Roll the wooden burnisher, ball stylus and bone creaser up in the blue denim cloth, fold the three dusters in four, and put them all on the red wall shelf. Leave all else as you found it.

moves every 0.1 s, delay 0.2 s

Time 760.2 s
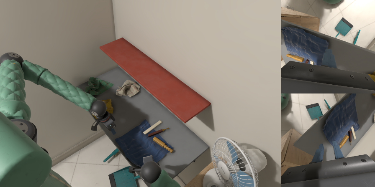C546 R509766378502585553475449583030e584710250 L456776434531595490440527575000e328675471

hold
hold
R501499500499501500500
R502500503499503501503 L502498500500501500510
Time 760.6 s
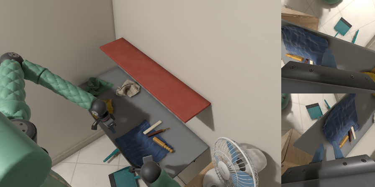C546 R509766378502585553475449583030e584709250 L456776435530595491439526575000e328675471

R505501509498507502500 L505497502500501500507
R507502514496510503504 L507497503501501500509
R508502519495513503500 L508496504501501500500
R510502521494515504500 L509496505501501500509e511499506
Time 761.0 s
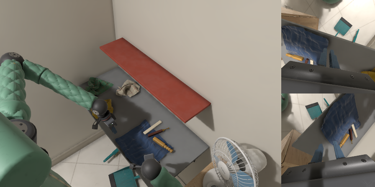C546 R510766381504586550482451585034e584710252 L458775436530595491440526575010e328675471

R510502521494515504500 L509496505501502499500
R510502520495515504504 L510495505501502499504
R510502520495515504500 L509495505
R510503521495515504500 L509495505501501500504
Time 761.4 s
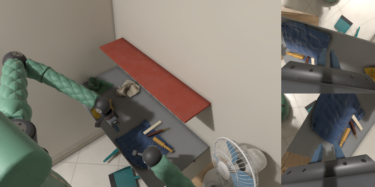C546 R514768390509591541503459591038e583713263 L461775438531595491442526577017e331675473

R511504523495515503500 L509495505
R511506524495515503503e492504532 L510496505501502499504
R511509526495516502500 L510496506
R512512529496516501500 L510496506501501499505
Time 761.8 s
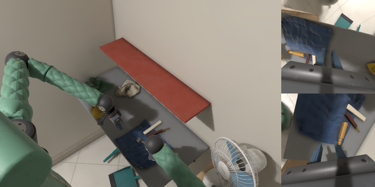C546 R519770400512594532525466591041e580715274 L465773441531595492443525578025e334675474

R512514531496516500500 L509495505501501500500
R512514530496516500500 L509495504501502500504
R511513528497515500500 L509495504501502499500
R510511524498513500500 L508496504501501499500
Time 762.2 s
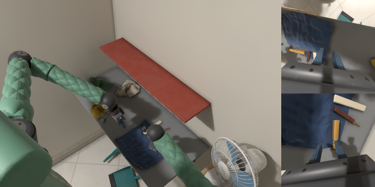C546 R524776413516596522546473584041e575718288 L469772444531595492445525580034e337676475

R507507517499509500500 L505497502
R504503510499505500500 L503497500501500500500
hold
L500498499
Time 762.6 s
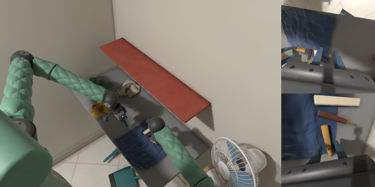C546 R527781422519597515560476576041e570721298 L472771446532595493446524581034e339676476

R499499499
R499499499
hold
R500500499500501501500
R499501499499501502497
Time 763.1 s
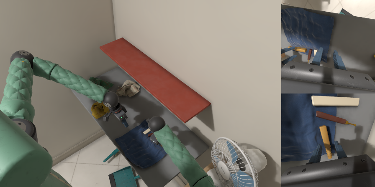C546 R527781423519597515561477576041e570721300 L473771446532595493446524581034e340676476

R498504500497501504500
R498507501495502507500
R498509501494502508500
R498510501495502508500
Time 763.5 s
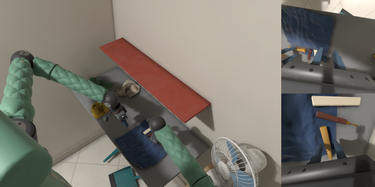C546 R527782423516598513562480576038e569721300 L473771446532595493446524581034e340676476

R499509500495501507500
R500507499496500506500
R500504499497500503497
R499502499499500502500
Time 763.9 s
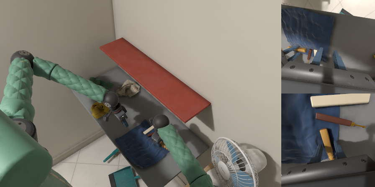C546 R526787424505600504565493575038e567724302 L473771446532595493446524581034e340676476

R499500499
R500499498500500500500
hold
hold
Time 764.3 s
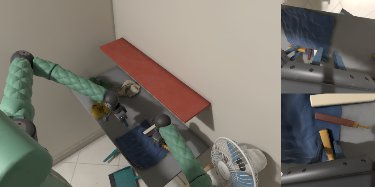C546 R526789424501600502566498576035e566725303 L473771446532595493446524581034e340676476

hold
hold
R500498499500500500488
hold
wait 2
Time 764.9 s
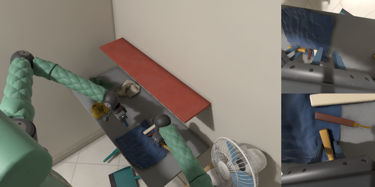C546 R526788424502600501565498576027e566725303 L473771446532595493446524581034e340676476

R499499499500500500487
hold
hold
hold
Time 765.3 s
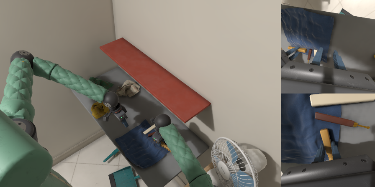C546 R526788424502600501565498576021e566725303 L473771446532595493446524581034e340676476

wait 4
R499497498501499499500
R499495498
R497491497502496497500
R496486497503494496500
R493485496503491496500
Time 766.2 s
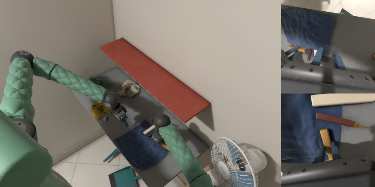C546 R526788424502600502565497576021e566725303 L473771446532595493446524581034e340676476

R492488496502488497500
R490492496501486498500
R490495496499485499500
R490496496498484499500
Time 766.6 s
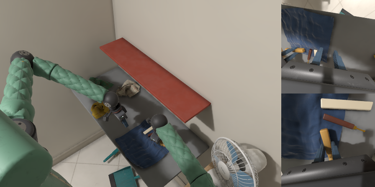C546 R524783423507600506554491583021e568721302 L473771446532595493446524581034e340676476

R489496496498483500500
R489496496499484500500
R489496496499484500500
R489496496498484500500
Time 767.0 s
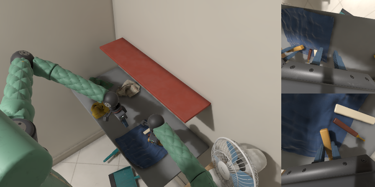C546 R520782422507600506533492594021e569718304 L473771446532595493446524581034e340676476

R489496496498484500500
R489496496499484500500
R489497496499484500500
R490499496498483500500
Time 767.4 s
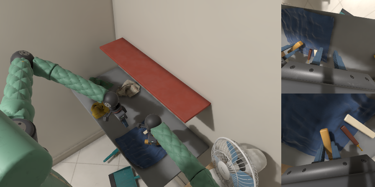C546 R515781420506600505511494599021e570715305 L473771446532595493446524581034e340676476

R491500497499483500500
R492500497499484501500
R492501496499484501500e497502504
R492501496499484501500
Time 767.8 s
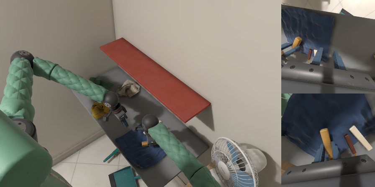C546 R511781419505600505486496599021e570713307 L473771446532595493446524581034e340676476

R492502496499484501500
R493501497499484501500
R492502496499484501500
R492502496499484502500
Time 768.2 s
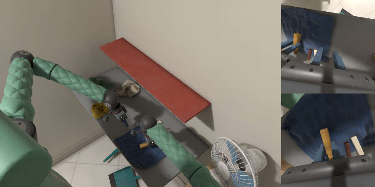C546 R508782418502600504464497593021e570712307 L473771446532595493446524581034e340676476

R493503496499485501500
R495504497499488501500
R496506498499492501500
R498506498
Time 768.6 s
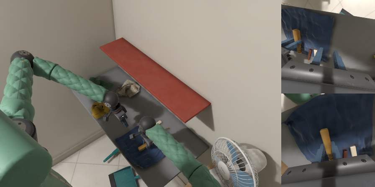C546 R505784417500600503444498583021e570711309 L473771446532595493446524581034e340676476

R498507498500498500500
R499505499
R499502499
hold
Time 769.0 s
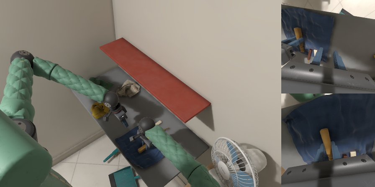C546 R504787417499600501437498578021e569712309 L473771446532595493446524581034e340676476

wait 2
R500499499
L499499500
L499499503499500500500
R499499499500500500507 L499499505499499499500
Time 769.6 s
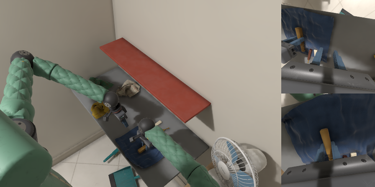C546 R504788417499600501437498578021e569712309 L473771446532595493446524581034e340676476

L499498506499499499500
R500499499500500499510 L498499506499499499500
R500499498500500499504 L498499507499498499500
L498499507499498499500
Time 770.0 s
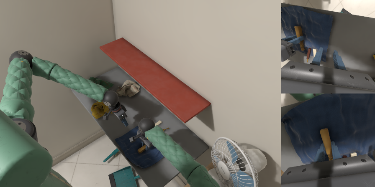C546 R504788417499600501437498578021e569713309 L472771449533594492446526580034e338676476

R500498499501500500506 L499499507498499499500
R500495499501500500508 L499499506498499499500
R500491499 L498499506
R500488500501501499500 L498499507499499500500
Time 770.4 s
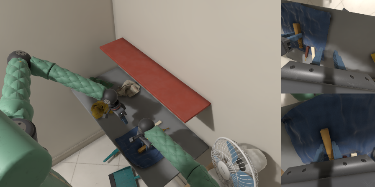C546 R504788417500600502437498578025e569712309 L472771452534594491444528578034e336675475

R501485503502502498500 L498499508499498500500
R502485507502502497507 L498499507499498499500
R504488514502504497500 L498499507499499499500
R506493521503507497500 L499499507498499499500
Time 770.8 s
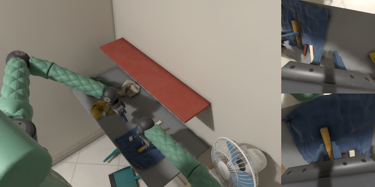C546 R504784418501600503438498579033e569710310 L471772455535593489443530577034e335675474

R507497525503509497500 L499499507
R507499526503510496500 L499499506499499499500
R507499525503510496500 L498498505499499499500
R507499522503508497500 L498498505499499499500
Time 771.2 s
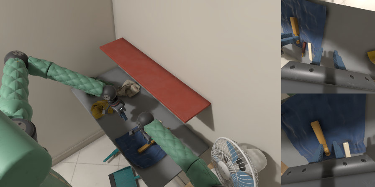C546 R506782426505600506445498584032e567709315 L470772459536592488442532575034e333675474

R504498515502505498497 L499498503499499500500
R502498508501503499497 L500499501
R501498502501502499497 L500498500
hold
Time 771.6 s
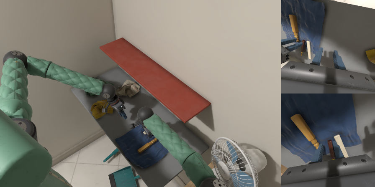C546 R509782436511599508455497589032e564708321 L470772462537592487442534574034e332674473

hold
R499499499
hold
hold
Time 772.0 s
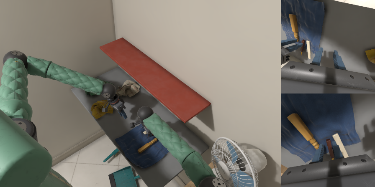C546 R509782436512599509457497590029e563708322 L470772462537592487441534573034e332674473

hold
R500499499500500501500
R501500499499500501500
R501501500499500502495
R501502500498500503500
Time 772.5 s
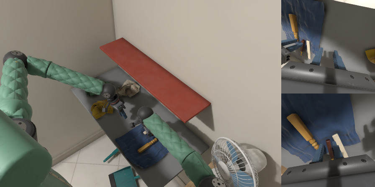C546 R509782437511599509457497590029e563708322 L470772462537592487441534573034e332674473

R501503501498501503500
R501503501498501503500
R501503500498501503500
R502503500498500503500
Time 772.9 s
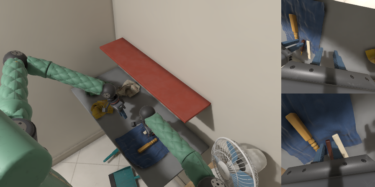C546 R509784437507600506457498590024e562710322 L470772462537592487441534573034e332674473

R501504500498500503500
R500504500498500502497
R500504499499500502500
R500504499499500502500
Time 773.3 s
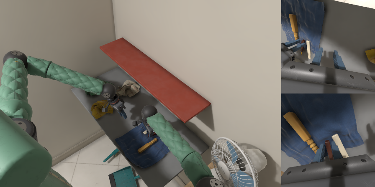C546 R510786438503600502458499591024e561711323 L470772462537592487441534573034e332674473

R500504498499500502500
R500503499499500501500
R500502499
R500498499
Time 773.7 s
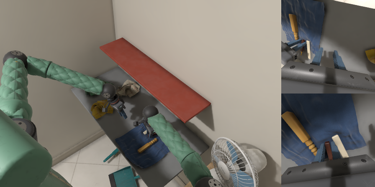C546 R510788438500600501458500591021e560713323 L470772462537592487441534573034e332674473

hold
hold
hold
hold
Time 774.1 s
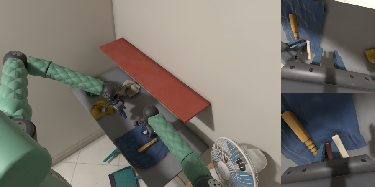C546 R510788438500600500458500591021e560713323 L470772462537592487441534573034e332674473

hold
R500499498500500500492
hold
hold
R499499499500500500496
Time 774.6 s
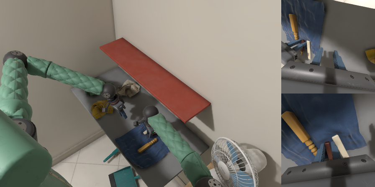C546 R510788438500600500458500591021e560713323 L470772462537592487441534573034e332674473

R499498499500500500492
hold
R500499499
hold
